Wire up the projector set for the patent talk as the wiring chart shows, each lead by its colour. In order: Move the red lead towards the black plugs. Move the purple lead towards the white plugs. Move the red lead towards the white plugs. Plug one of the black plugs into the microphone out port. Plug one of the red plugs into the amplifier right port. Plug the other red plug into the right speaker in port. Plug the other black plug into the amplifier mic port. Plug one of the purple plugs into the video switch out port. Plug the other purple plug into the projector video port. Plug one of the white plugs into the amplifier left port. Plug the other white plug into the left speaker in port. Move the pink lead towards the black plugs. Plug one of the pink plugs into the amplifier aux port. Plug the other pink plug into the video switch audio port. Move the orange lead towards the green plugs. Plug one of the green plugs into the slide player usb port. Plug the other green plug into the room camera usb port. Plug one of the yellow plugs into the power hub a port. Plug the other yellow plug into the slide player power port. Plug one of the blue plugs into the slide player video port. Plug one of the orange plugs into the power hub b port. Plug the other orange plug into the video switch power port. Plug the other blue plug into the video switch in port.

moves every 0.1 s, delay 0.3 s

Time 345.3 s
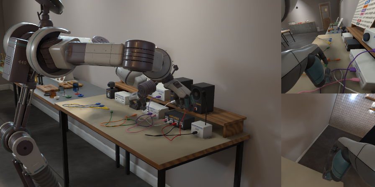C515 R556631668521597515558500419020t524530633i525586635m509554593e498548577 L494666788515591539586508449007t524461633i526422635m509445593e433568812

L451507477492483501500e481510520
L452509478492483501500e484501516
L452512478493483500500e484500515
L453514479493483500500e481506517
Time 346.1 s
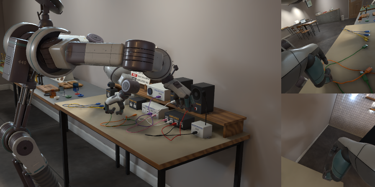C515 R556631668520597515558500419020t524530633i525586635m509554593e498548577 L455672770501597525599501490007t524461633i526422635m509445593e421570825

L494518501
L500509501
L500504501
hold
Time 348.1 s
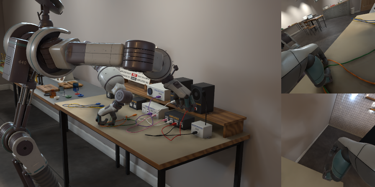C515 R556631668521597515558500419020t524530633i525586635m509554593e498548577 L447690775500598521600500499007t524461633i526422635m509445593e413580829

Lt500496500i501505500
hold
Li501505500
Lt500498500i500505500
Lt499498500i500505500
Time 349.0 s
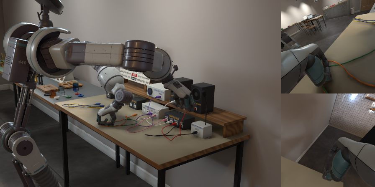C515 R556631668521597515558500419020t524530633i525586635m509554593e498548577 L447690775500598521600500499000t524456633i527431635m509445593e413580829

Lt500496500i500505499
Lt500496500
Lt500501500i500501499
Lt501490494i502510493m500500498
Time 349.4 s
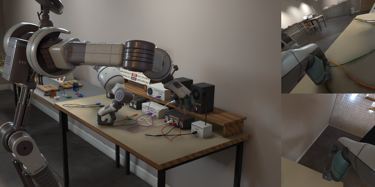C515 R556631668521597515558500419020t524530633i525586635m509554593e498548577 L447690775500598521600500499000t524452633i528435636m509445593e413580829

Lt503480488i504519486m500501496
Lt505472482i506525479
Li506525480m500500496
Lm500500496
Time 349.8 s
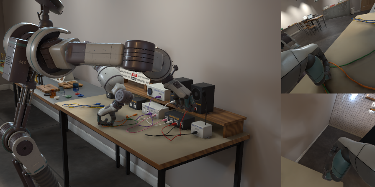C515 R556631668521597515558500419020t524530633i525586635m509554593e498548577 L447690775500598521600500499000t524452633i528436636m509446591e413580829

Lm500500496
Lm500500496
Lm500500496
Lm500500496
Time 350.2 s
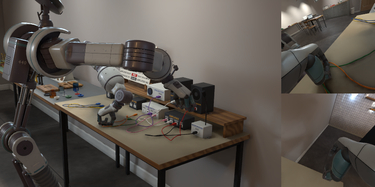C515 R556631668521597515558500419020t524530633i525586635m509554593e498548577 L447690775500598521600500499000t524451633i528436636m509446586e413580829

Lm500500496
Lm500499497
hold
Lm500499499
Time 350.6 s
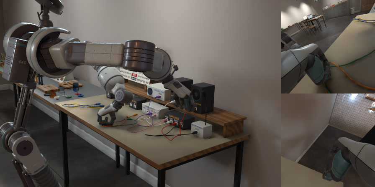C515 R556631668521597515558500419020t524530633i525586635m509554593e498548577 L447690775500598521600500499000t524451633i528436636m509446581e413580829

L500499501m500499499
L501495501500499500500
L503487502i506526479
L505477502500498500500t504476485i505523482m500500499
L506468503500497500500t503480487i504520485m500499497
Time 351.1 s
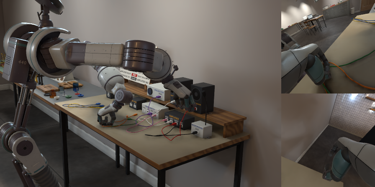C515 R556631668521597515558500419020t524530633i525586635m509554593e498548577 L447689775500598521600500500000t524451633i528436636m509444579e413580829

L507461504500496500500t503483490i504517488e496475507
L509456505500496500500t502484491i503516489m500500499e496472507
L510454506500496500500t503482489i504519487m500500501e496471507
L510455506500496501500t503484491i504516489
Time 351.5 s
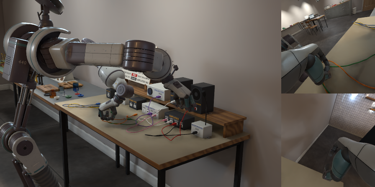C515 R556631668521597515558500419020t524530633i525586635m509554593e498548577 L449678776500598521600500503000t524451633i528436636m509443576e411573832

L511455506500496501500t503481489i504519487m500500502
L512454506500497501500t504479487i505521485
L513456506500497500500t504476485i505523482
L513456507500497500500t505474482i506525479e501464499
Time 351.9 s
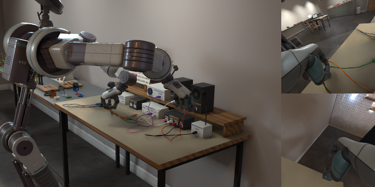C515 R556631668521597515558500419020t524530633i525586635m509554593e498548577 L453659778498598521600500509000t524451634i528436636m509443577e410562834

L514456507500497500500t505472481i506526478e503455496
L514454507500497500500e502459495
L514455506500497501500e500468496
L513456506500497501500t504476484i505524481e501460493
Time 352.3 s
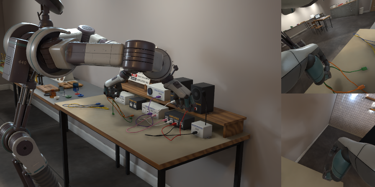C515 R556630668521597515558500419020t524530633i525586635m509554593e498548577 L458641781498598521599499513000t524451634i528436636m509444578e409548834

L513455506500497500500t504479487i505521484m500500498e501459491
L511454505t503483490i504518488e498462492
L509454505500497500500t503481488i504519486m500500499e497460490
L507454504t504478486i505521483m500500501e496461490
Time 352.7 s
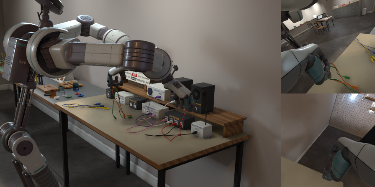C515 R556631668521597515558500419020t524530633i525586635m509554593e498548577 L463623783497598520599500517000t524451634i528436636m509444578e409533832

L506452503500497500500t505476484i506524481e494467492
L504453502500497500500t505473482i506526479e493465490
L504454502500497500500t505472481i506527478e492460487
L504452502500497500500e492463487
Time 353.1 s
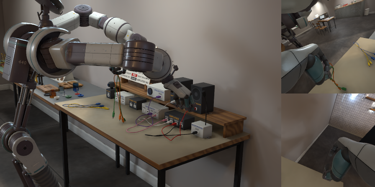C515 R556631668521597515558500419020t524530633i525586635m509554593e498548577 L466604785496598520598500520000t524451634i528436637m509444577e407518829

L504453501500497501500e494474490
L504456502i506527477m500501501e493473489
L503463502500498500500e495469484
Re500500500 L502471502501498500500e495474486
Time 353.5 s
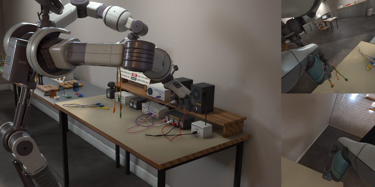C515 R556631668521597515558500419020t524530633i525586635m509554593e498548577 L468585785495598520597500525000t524451634i528436637m509443578e404505824

L501481500e497487493
L501492500e499498499
Le498497499
hold
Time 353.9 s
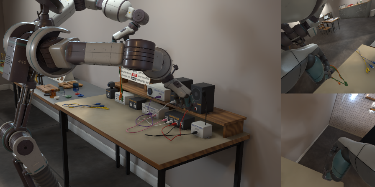C515 R556631668520597515558500419020t524530633i525586635m509554593e498548578 L468573786494598520596500527000t524451634i528436637m509444579e402495820

hold
hold
hold
hold
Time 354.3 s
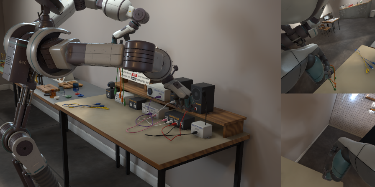C515 R556631668521597515558500419020t524530633i525586635m509554593e498549577 L469572786495598520596500527000t524451634i528436637m509444579e402495819

L500501500
L500501500
hold
hold
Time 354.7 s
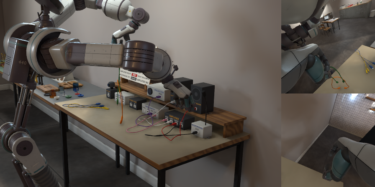C515 R556631668521597515558500419020t524530633i525586635m509554593e498549577 L469572786495598520596500527000t524451634i528436637m509444579e402495819

hold
hold
hold
hold
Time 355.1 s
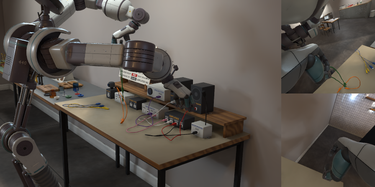C515 R556631668521597515558500419020t524530633i525586635m509554593e498549577 L469572786494598520596500527000t524451634i528436637m509444579e402495819

hold
hold
hold
hold
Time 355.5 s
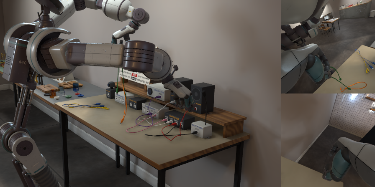C515 R556631668521597515558500419020t524530633i525586635m509554593e498549577 L469572786494598520596500527000t524451634i528436637m509444579e402495819

hold
hold
hold
hold
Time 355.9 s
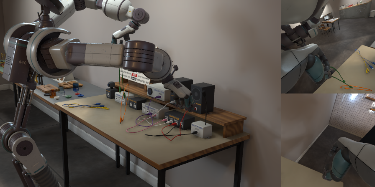C515 R556631668521597515558500419020t524530633i525586635m509554593e498549577 L469572786494598520596500527000t524451634i528436637m509444579e402495819

hold
hold
hold
hold
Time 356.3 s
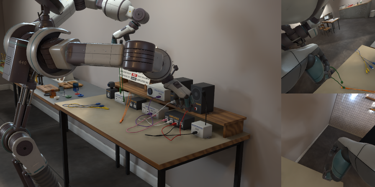C515 R556631668521597515558500419020t524530633i525586635m509554593e498549577 L469572786494598520596500527000t524451634i528436637m509444579e402495819

hold
hold
hold
hold
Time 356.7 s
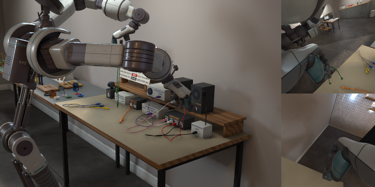C515 R556631668521597515558500419020t524530633i525586635m509554593e498549577 L469572786494598520596500527000t524451634i528436637m509444579e402495819

hold
hold
hold
hold
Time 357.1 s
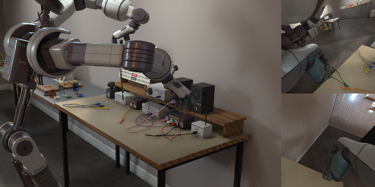C515 R556631668521597515558500419020t524530633i525586635m509554593e498549577 L469572786494598520596500527000t524451634i528436637m509444579e402495819

hold
hold
hold
hold
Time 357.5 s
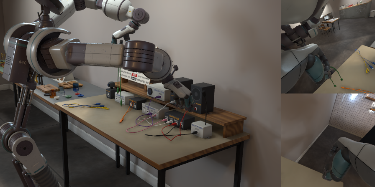C515 R556631668521597515558500419020t524530633i525586635m509554593e498549577 L469572786494598520596500527000t524451634i528436637m509444579e402495819

hold
hold
hold
hold
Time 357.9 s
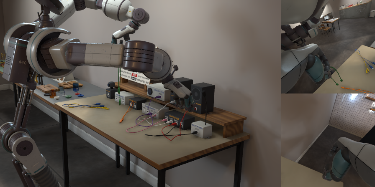C515 R556631668521597515558500419020t524530633i525586635m509554593e498549577 L469572786494598520596500527000t524451634i528436637m509444579e402495819

hold
hold
hold
hold
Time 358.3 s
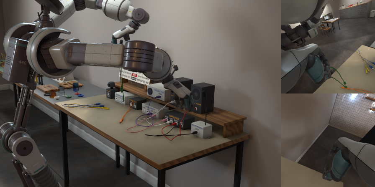C515 R556631668521597515558500419020t524530633i525586635m509554593e498549577 L469572786494598520596500527000t524451634i528436637m509444579e402495819

hold
hold
hold
hold
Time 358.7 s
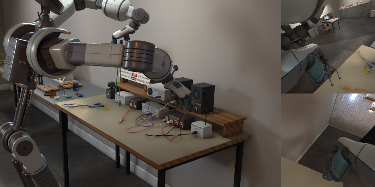C515 R556631668521597515558500419020t524530633i525586635m509554593e498549577 L469572786494598520596500527000t524451634i528436637m509444579e402495819

hold
hold
hold
hold
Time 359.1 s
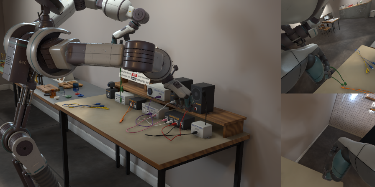C515 R556631668521597515558500419020t524530633i525586635m509554593e498549577 L469572786494598520596500527000t524451634i528436637m509444579e402495819

hold
hold
hold
hold
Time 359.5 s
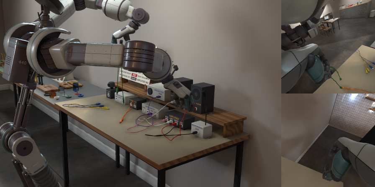C515 R556631668521597515558500419020t524530633i525586635m509554593e498549577 L469572786494598520596500527000t524451634i528436637m509444579e402495819

hold
hold
hold
hold
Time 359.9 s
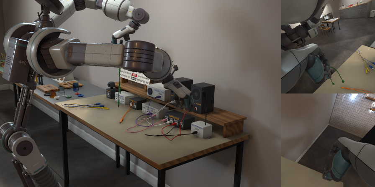C515 R556631668521597515558500419020t524530633i525586635m509554593e498549577 L469572786494598520596500527000t524451634i528436637m509444579e402495819

hold
hold
hold
hold
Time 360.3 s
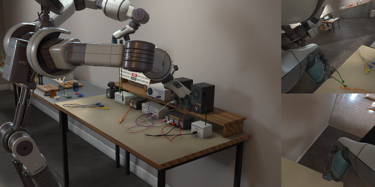C515 R556631668521597515558500419020t524530633i525586635m509554593e498549577 L469572786494598520596500527000t524451634i528436637m509444579e402495819

hold
hold
hold
hold
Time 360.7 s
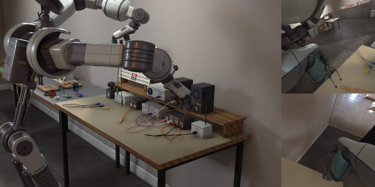C515 R556631668521597515558500419020t524530633i525586635m509554593e498549577 L469572786494598520596500527000t524451634i528436637m509444579e402495819

hold
hold
hold
hold
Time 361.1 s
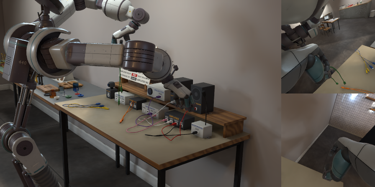C515 R556631668521597515558500419020t524530633i525586635m509554593e498549577 L469572786494598520596500527000t524451634i528436637m509444579e402495819

hold
hold
hold
hold
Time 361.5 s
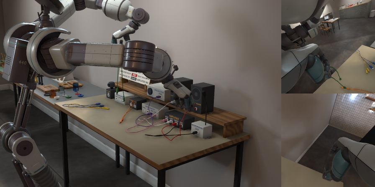C515 R556631668521597515558500419020t524530633i525586635m509554593e498549577 L469572786494598520596500527000t524451634i528436637m509444579e402495819

hold
hold
hold
hold
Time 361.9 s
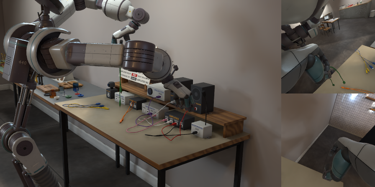C515 R556631668521597515558500419020t524530633i525586635m509554593e498549577 L469572786494598520596500527000t524451634i528436637m509444579e402495819

hold
hold
hold
hold
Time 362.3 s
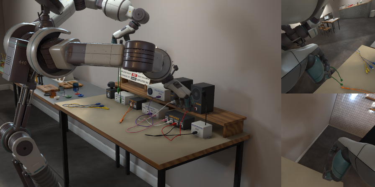C515 R556631668521597515558500419020t524530633i525586635m509554593e498549577 L469572786494598520596500527000t524451634i528436637m509444579e402495819

hold
hold
hold
hold
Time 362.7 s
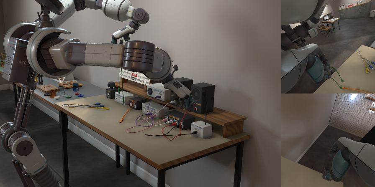C515 R556631668521597515558500419020t524530633i525586635m509554593e498549577 L469572786494598520596500527000t524451634i528436637m509444579e402495819

hold
hold
hold
hold
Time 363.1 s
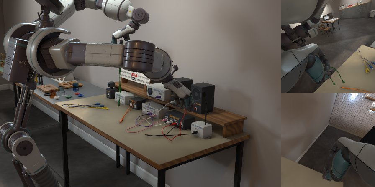C515 R556631668521597515558500419020t524530633i525586635m509554593e498549577 L469572786494598520596500527000t524451634i528436637m509444579e402495819

hold
hold
hold
hold
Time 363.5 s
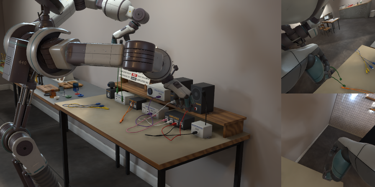C515 R556631668521597515558500419020t524530633i525586635m509554593e498549577 L469572786494598520596500527000t524451634i528436637m509444579e402495819

hold
hold
hold
hold
